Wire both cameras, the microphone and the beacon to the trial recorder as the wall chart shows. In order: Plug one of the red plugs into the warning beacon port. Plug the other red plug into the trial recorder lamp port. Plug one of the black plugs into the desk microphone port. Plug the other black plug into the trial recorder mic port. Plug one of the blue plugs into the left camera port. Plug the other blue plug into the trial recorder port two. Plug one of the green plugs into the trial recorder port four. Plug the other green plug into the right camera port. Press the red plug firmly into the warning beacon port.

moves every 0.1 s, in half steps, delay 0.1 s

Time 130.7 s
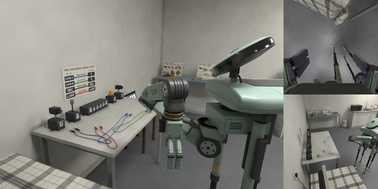C515 R526596388500600500500500600120e510567471

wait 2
R502502499499498498500
R505504496497498497500
R509504494495496493500e500504506
R512506493494494490500e501504508
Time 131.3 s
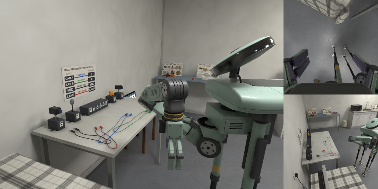C515 R527597387502600498499502600120e510568471

R517508489490494487500e499508509
R521508487490492485500e498512512
R525506486487490484500e496514512
R528506483484490481500e496518517
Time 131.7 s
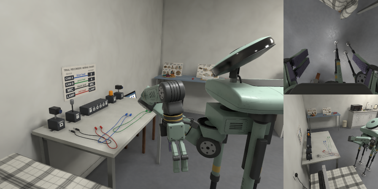C515 R531598385512599492494509599120e510569473

R529504482480490478500e497520519
R532500478479488474500e497522520
R537494474474488472500e498524522
R539490474471490471500e499526524
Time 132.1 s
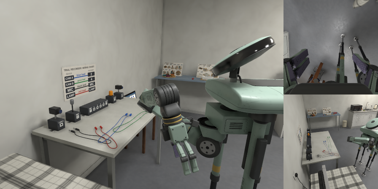C515 R538599381530593479488525596120e509573477

R537484474468492470500e498532527
R536476471466492468500e498532529
R533466470461494468500e501534530
R530456468459498467500e502536532
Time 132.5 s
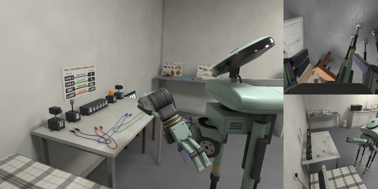C515 R546594374551577461490550586120e509579482

R522448470455502464500e503542533
R512438470452504465500e504544537
R500432472452510465500e507546538
R486426475452516465500e510544535
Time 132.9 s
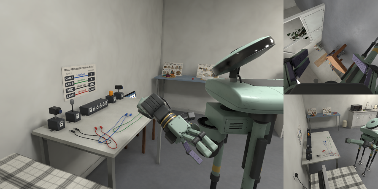C515 R550582368566545439507576565120e510587488

R468422480449522464500e512550536
R451422485452526465500e512552536
R434424492454532467500e513554533
R418430498456540466500e519554538
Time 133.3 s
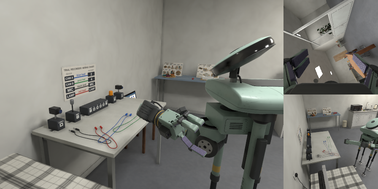C515 R542566364559503420537588531120e512596496

R399442506461546466500e520558535
R381456515466552464500e523558532
R370476526473554464500e525558531
R364494533481556462500e526556526
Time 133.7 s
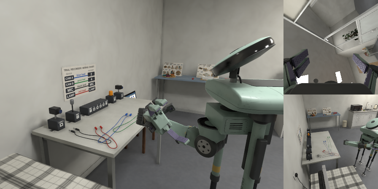C515 R519554366525468408562578490120e516608503

R368512531489552457500
R385522520496540448500e504546500
R416522501501522444500e488532486
R452520476506504439500e470520469
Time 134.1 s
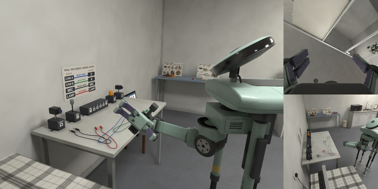C515 R492557371481462410577552462120e520619507

R481518458508492439500e459510452
R507520448510484440500e457504446
R525528445515478440500e458504443
R540536443520474436500e458504443
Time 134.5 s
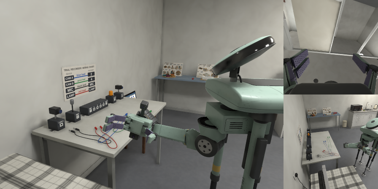C515 R490561362475479406595514472120e513621498

R547550445525472423500e461494440
R537564453529478406500e469480450
R515568468529494405500
R490562485525510411500
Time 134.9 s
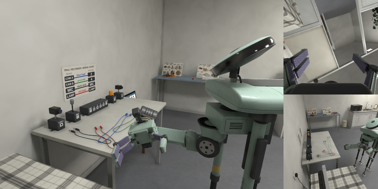C515 R498573351488509401590458486120e504621486

R478558494522518416500
R476556499522524420500e497462499
R474554504523530422500
R475552508522534425500
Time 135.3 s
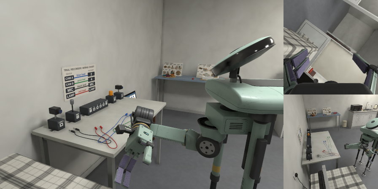C515 R494586350488533407545418465120e503614484

R477550511521538427500
R478548515519542428500
R481544516518544432500
R480544521519546434500
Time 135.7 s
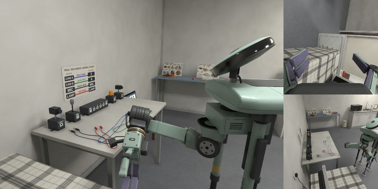C515 R489597352486553417484416449120e503607483

R483540522519548439500
R484536526518552443500
R485534527518554443500e501468491
R486532529518556448500e500472489
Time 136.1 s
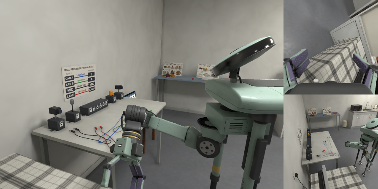C515 R485605358486571431431442456120e503600482

R488528529516556453500e501474493
R488524530515556455500e503470492
R489522532516556459500e503470492
R491518532517558461500e503472490
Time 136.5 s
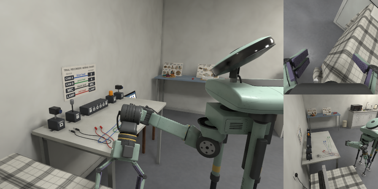C515 R482611364487583445404476487120e504594481

R493516531516558465500e503474490
R494514533515556468500e503476492
R494510533514556471500e504476494
R494508533514554475500e504478494
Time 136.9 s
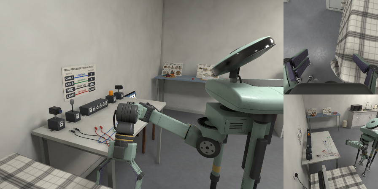C515 R481615371490591460404502528120e504589480

R497508529515552477500e504478494
R497506529513552480500e503480492
R497502529514548481500
R498500529513546484500
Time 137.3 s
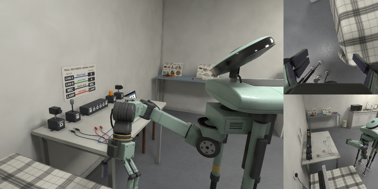C515 R480616378492596473424511564120e505584478

R498500527512546487500
R499500524513542489500e504484494
R499498524513540489500e501490493
R500498522512538491500e502490495
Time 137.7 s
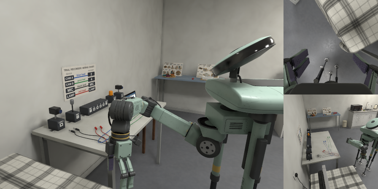C515 R479616384495599484450511586120e507580477

R500496522510536492500e503488497
R501496519509532494500e503488497
R500496517509528494500
R500496515507526495500
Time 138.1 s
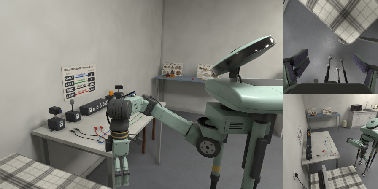C515 R480615388497600492475507597120e507577476

R501496513507524497500
R501498513507520497500
R499498509506516498500e500498496
R499498507504514499500e499502498
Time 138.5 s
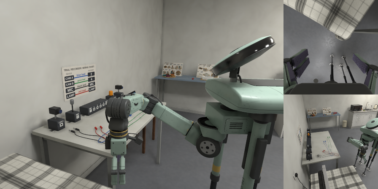C515 R480614391499600498492502600120e508574476

R500498506504510499500
R501498504502508499500
R501498502
R501500502502502499500
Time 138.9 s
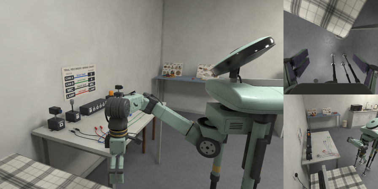C515 R480614392500600500500500600120e508574475

hold
R500500500500500500500
hold
hold
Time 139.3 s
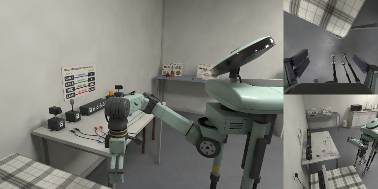C515 R480614392500600500500500600120e508574475

B501499499
B502496498
R500500500 B504492497
B507489495
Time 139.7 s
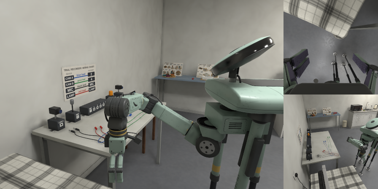C515 R479614394500600500501500600120e508574476

B509486493
B511482491
B512478489
B514475488
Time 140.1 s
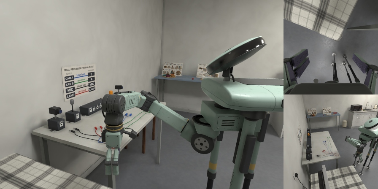C515 R474614404500600500503500600120e505574485

B516472487
B517470485
B519467483
B520465483
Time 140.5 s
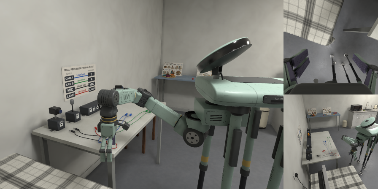C515 R465614424500600500507500600120e500574502

B521463482
B522461481
B524459480
B525457480
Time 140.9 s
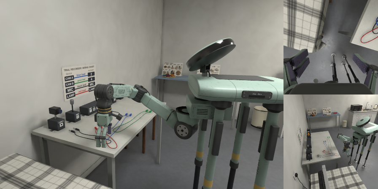C515 R455614451500600500513500599120e495574526

B525456479
B525455478
B525456478
B525455478
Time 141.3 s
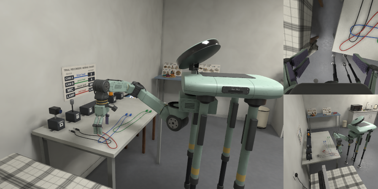C515 R446614483500600500519500598120e490574555

B525455479
B526454478
B525457479
B525457479
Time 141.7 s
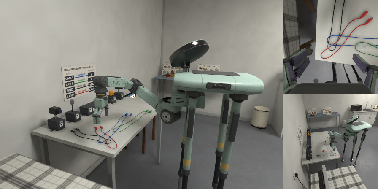C515 R438614515500600500526500597120e487574584

B523459480
B523459480
B522461481
B521464483
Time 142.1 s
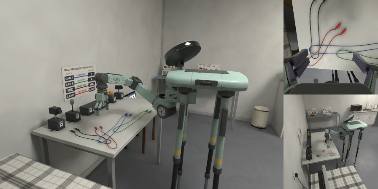C515 R433614546500600500532500595120e486574612

B519466484
B518469485
B517471485
B515474487
